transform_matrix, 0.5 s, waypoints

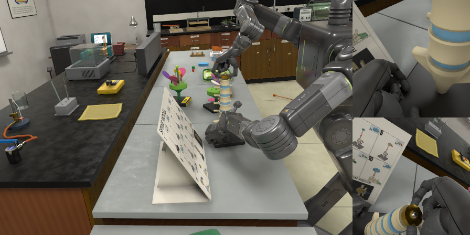R 362 -120 286, -1 1 -100, 98 -21 -1, 14, tips 12 27 106, 20 66 108, 7 45 63, -10 42 57, -22 41 51. L 388 -70 18, -25 -43 -87, -87 50 0, 15, tips 16 -26 106, 17 -69 108, 6 -43 74, -10 -40 66, -22 -39 59. Base. Camera 443 1063 638, 11 -91 -40, -99 -9 -7
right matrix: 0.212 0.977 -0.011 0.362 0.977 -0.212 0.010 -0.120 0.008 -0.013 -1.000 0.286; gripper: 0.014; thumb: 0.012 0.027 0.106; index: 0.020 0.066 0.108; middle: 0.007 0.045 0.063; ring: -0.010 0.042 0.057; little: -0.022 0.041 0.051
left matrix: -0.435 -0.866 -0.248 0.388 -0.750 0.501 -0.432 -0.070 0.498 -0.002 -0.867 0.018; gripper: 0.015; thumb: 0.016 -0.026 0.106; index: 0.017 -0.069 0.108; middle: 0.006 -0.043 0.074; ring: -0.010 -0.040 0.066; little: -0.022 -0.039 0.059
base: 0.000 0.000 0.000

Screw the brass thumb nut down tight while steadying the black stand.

right matrix: 0.705 0.709 0.003 0.365 0.709 -0.705 0.000 -0.118 0.002 0.002 -1.000 0.286; gripper: 0.000; thumb: 0.024 0.050 0.095; index: 0.021 0.045 0.095; middle: 0.007 0.046 0.063; ring: -0.011 0.043 0.056; little: -0.022 0.042 0.051
left matrix: -0.434 -0.865 -0.252 0.387 -0.750 0.502 -0.431 -0.069 0.499 0.002 -0.866 0.015; gripper: 0.017; thumb: 0.017 -0.024 0.107; index: 0.017 -0.068 0.108; middle: 0.006 -0.043 0.075; little: -0.021 -0.039 0.060
